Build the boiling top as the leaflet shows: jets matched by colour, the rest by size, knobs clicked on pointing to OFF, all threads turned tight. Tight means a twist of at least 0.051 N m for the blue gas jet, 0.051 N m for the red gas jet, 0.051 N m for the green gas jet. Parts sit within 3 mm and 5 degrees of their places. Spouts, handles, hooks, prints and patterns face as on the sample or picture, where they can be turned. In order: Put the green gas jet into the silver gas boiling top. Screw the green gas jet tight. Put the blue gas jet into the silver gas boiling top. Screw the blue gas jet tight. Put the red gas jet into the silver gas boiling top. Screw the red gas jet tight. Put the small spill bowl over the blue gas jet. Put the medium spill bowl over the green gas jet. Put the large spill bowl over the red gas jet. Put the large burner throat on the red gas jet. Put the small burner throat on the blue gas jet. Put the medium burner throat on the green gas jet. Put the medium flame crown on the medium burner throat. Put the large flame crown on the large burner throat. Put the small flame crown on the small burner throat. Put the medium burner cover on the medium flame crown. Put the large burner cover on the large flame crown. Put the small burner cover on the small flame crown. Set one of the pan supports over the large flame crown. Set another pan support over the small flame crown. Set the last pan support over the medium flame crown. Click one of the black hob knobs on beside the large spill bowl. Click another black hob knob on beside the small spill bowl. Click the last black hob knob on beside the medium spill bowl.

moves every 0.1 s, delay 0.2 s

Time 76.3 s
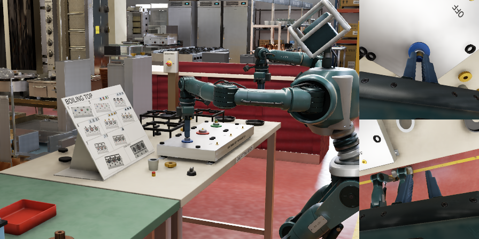C510 R600585882500600500540500592027e673542893 L507610776500600500486500401012e540558708

L501500501500555500500e500499500
L501500500500543500500
L501500500500522500500
hold
hold
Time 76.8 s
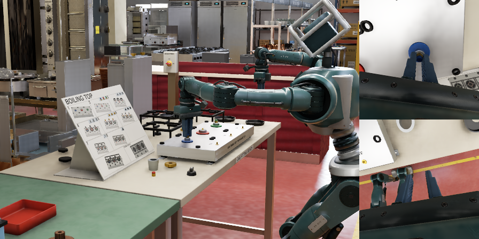C510 R600585882500600500540500592027e673542893 L507610777500600501416500446012e540558708

L501500500500499499510
hold
L500500500
hold
L499500500500497500500
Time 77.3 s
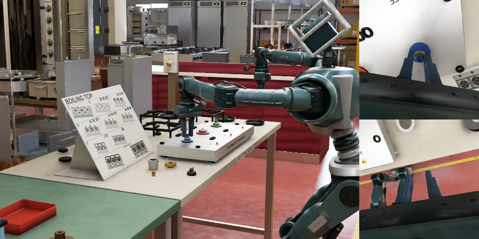C510 R600585882500600500540500592027e673542893 L508610777500600501415501448022e540559708

L500500500500481500500
L500500500500463500500
L500500500500454500500
L500500500500453500500
L500500500500453500500
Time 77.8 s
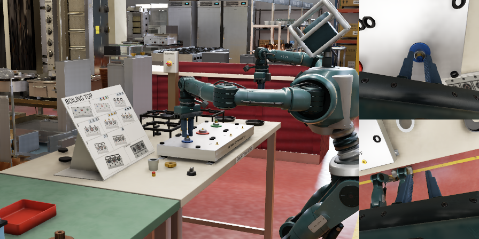C510 R600585882500600500540500592027e673542893 L508610777500600501438501422022e540559708

L500500500500453500500e500495501
L500500500500453500500
L500499500500452500500
L500499500500452500500
L500500500500453500500
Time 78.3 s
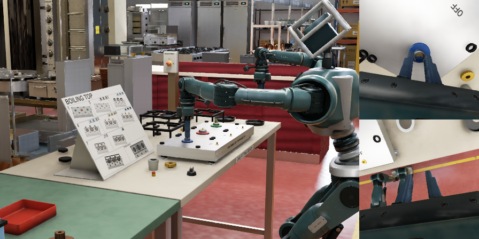C510 R600585882500600500540500592027e673542893 L508611777500600501518501402022e540557708

L500500500500453500500
L500500500500455500500
L500500500500470500500
L500500500500486500500
hold
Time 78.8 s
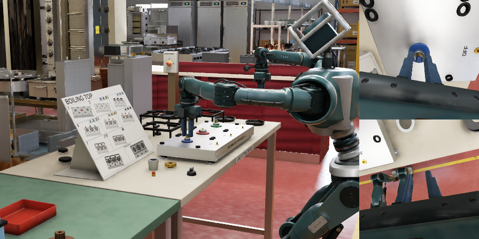C510 R600585882500600500540500592027e673542893 L508610777500600501585501447022e540557708

hold
hold
L500500500500500500487
hold
hold
